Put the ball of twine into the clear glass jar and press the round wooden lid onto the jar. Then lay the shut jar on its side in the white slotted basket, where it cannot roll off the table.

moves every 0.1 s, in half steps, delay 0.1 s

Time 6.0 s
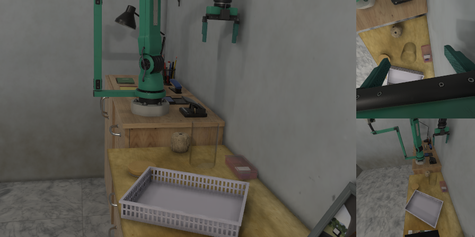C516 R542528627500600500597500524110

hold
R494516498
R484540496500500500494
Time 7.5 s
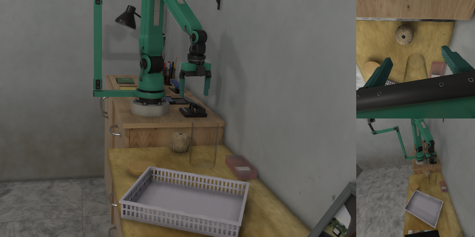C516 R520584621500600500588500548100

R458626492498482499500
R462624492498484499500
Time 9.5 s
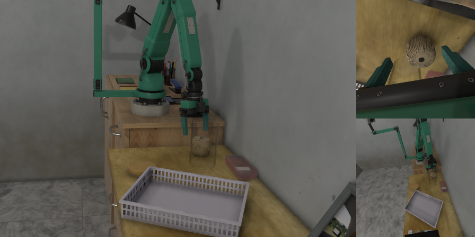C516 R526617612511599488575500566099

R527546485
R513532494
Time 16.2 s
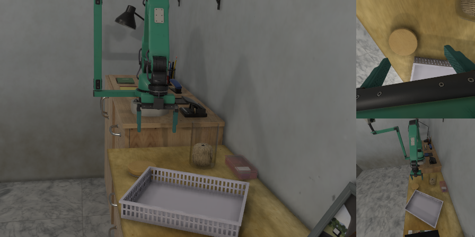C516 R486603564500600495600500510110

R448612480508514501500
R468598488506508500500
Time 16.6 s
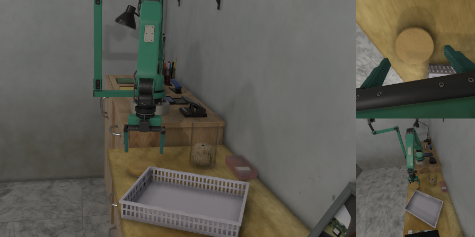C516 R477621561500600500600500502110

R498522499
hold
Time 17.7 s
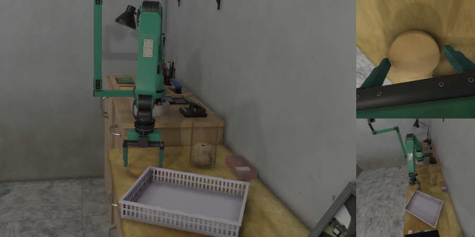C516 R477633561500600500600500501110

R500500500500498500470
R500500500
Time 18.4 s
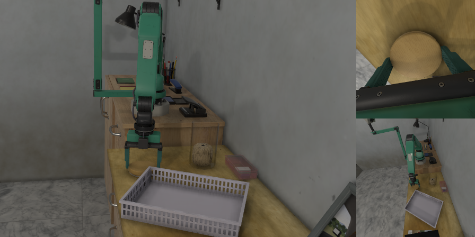C516 R477634561500600500600500502097

R504448501
R511414504500498500500
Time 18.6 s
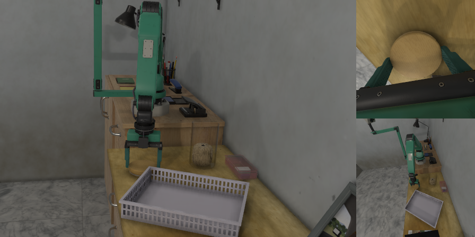C516 R477632561500600500600500502097

R519394507500496500500
R533382515500492500500
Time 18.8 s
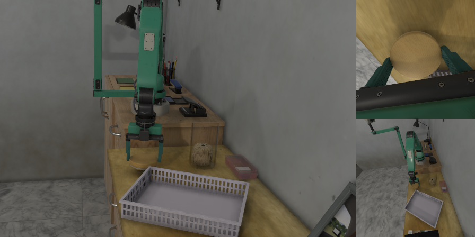C516 R478625561500600500600500502097

R543382521500488500500
R558390527500484500500
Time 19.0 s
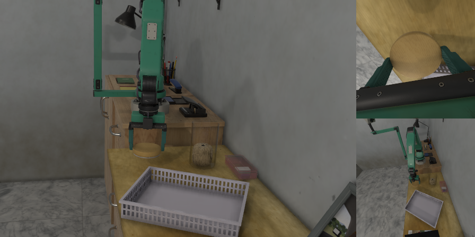C516 R481614562500600500600500505097

R571398532502480501500
R584408539502476501500
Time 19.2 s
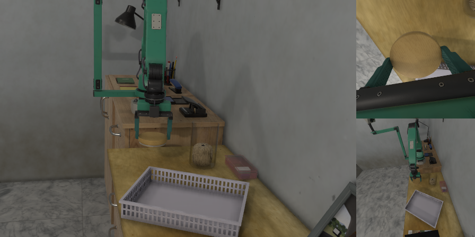C516 R486605565500600499600500510097

R591418542502472501500
R598432545500470500500
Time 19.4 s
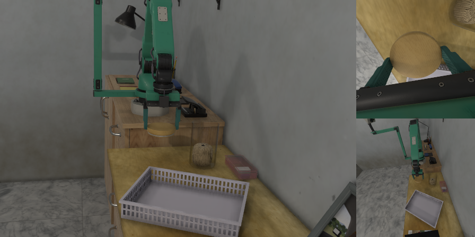C516 R493597568500600500599500517097

R605444549500468500500
R611456552500466500500
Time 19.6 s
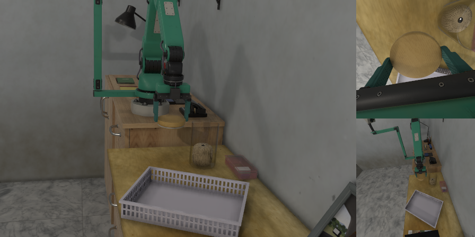C516 R502591572500600500597500526097

R613466552500464500500
R613480550500464500500
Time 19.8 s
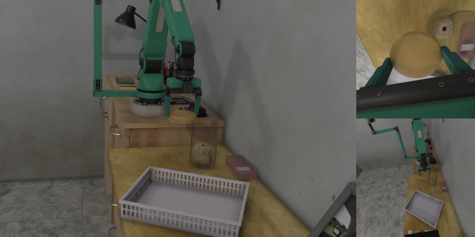C516 R511588576500600500594500535097

R608494548500466500500
R588510538500472500500
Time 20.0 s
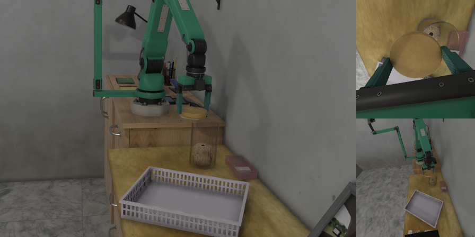C516 R521586581500600500589500545097

R562520528500480500500
R535518516
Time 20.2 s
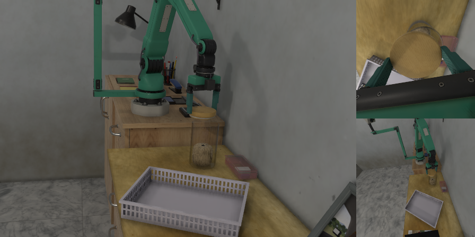C516 R528587584500600500585500552097

hold
R506504502
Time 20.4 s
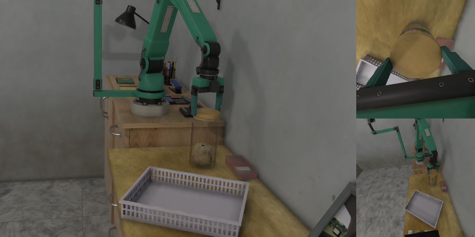C516 R531588585500600500584500555097

hold
hold
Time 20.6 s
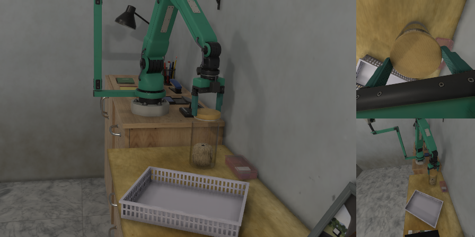C516 R531589585500600500584500555097

hold
R498514499
R494526498
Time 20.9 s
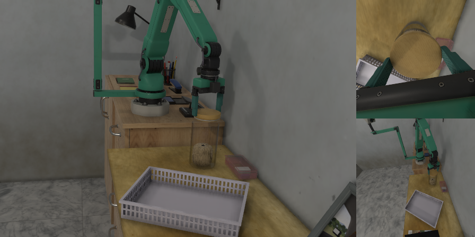C516 R531589585500600500584500555097

R494534500
R496530499
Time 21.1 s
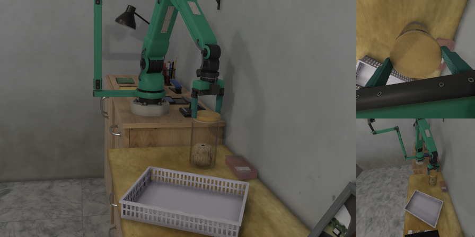C516 R531591585500600500584500555097

R500526500
R500522500
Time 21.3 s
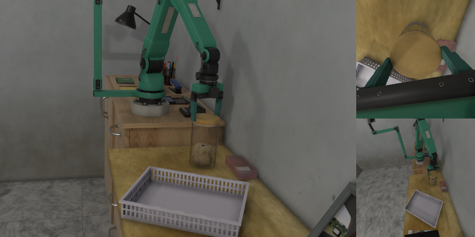C516 R530594585500600500584500555097

R500522500
R500522500
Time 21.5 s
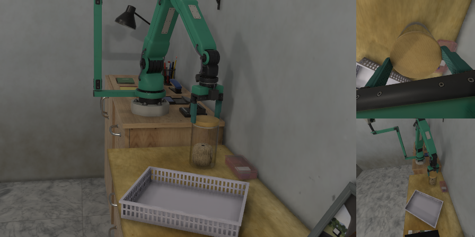C516 R531595585500600500584500555097

hold
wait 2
R499512502
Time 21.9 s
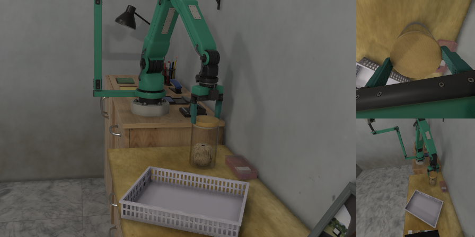C516 R531595585500600500584500555097

R499504502500502500513
R499502502
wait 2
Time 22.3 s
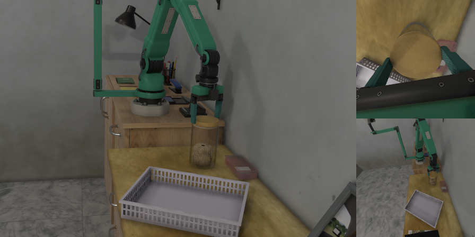C516 R531595585500600500584500554097

R500502500502500501500
R500504500509500505500
